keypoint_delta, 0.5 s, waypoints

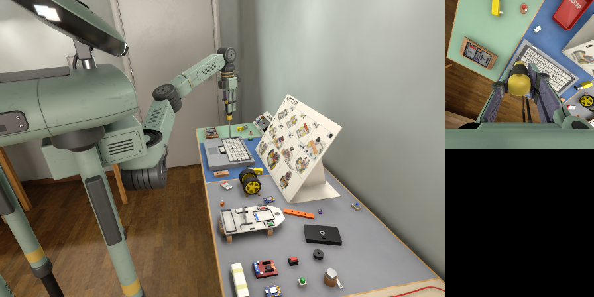R 11 364 1204, 0 100 0, 66 0 -75, 31. Base. Camera 555, -2 44 90, 100 5 0

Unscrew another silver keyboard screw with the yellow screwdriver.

R498501498494500450506500551 B500500500
